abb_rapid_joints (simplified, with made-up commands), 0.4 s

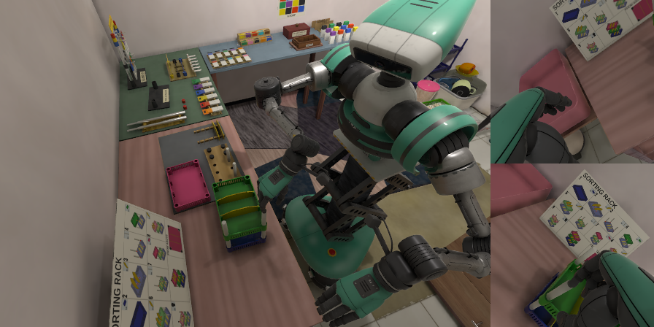R joints 88 10 -82 100 44 -89 78, 473 121 227, 5 2 -100, 98 17 5, 23, tips 15 21 124, 15 74 125, 6 43 74, -10 40 66, -22 39 59. L joints -6 57 34 123 62 -85 11, 423 418 237, 0 -1 -100, -100 1 0, 96, tips 15 12 123, 21 -106 124, 4 -106 125, -13 -107 122, -28 -104 102. Torso joints 248. Base. Camera 668 486 907, -20 -62 -76, -94 35 -4
T_ROB_R: MoveAbsJ [88.3,9.5,-82.4,100.1,43.9,-88.6,77.6], v10, fine, tool0;
T_ROB_R: g_MoveTo 23.0;
T_ROB_R: Set_thumb [14.6,20.6,124.3];
T_ROB_R: Set_index [14.7,74.0,125.2];
T_ROB_R: Set_middle [6.2,43.3,73.7];
T_ROB_R: Set_ring [-9.7,40.3,65.6];
T_ROB_R: Set_little [-21.5,38.8,59.5];
T_ROB_L: MoveAbsJ [-5.5,57.1,33.6,122.6,62.1,-85.1,11.5], v10, fine, tool0;
T_ROB_L: g_MoveTo 96.0;
T_ROB_L: Set_thumb [15.0,12.0,123.1];
T_ROB_L: Set_index [21.1,-105.7,124.2];
T_ROB_L: Set_middle [4.0,-106.2,125.3];
T_ROB_L: Set_ring [-12.5,-106.9,121.5];
T_ROB_L: Set_little [-28.1,-104.4,102.2];
Set_torso [247.7];
Set_base [0.0,0.0,0.0];

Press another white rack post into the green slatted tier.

T_ROB_R: MoveAbsJ [89.1,8.6,-80.8,98.2,47.1,-90.3,75.4], v20, fine, tool0;
T_ROB_R: g_MoveTo 24.7;
T_ROB_R: Set_thumb [14.7,19.9,124.3];
T_ROB_R: Set_index [15.7,76.0,126.6];
T_ROB_R: Set_middle [6.2,43.3,73.8];
T_ROB_R: Set_ring [-9.7,40.2,65.3];
T_ROB_R: Set_little [-21.4,39.3,59.3];
T_ROB_L: MoveAbsJ [-5.5,57.2,33.8,122.7,62.2,-85.2,11.5], v10, fine, tool0;
Set_base [0.1,0.2,0.0];
